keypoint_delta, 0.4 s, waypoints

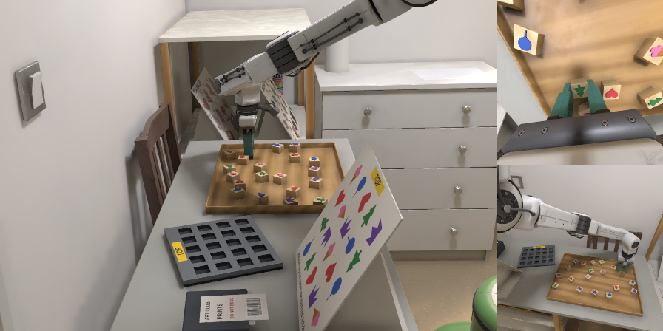R -19 629 1784, 0 100 0, -7 0 -100, 29. Base. Camera 660, -1 36 93, 100 3 0

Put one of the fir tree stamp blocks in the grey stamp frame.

R499477498498501471502501529 B500500500
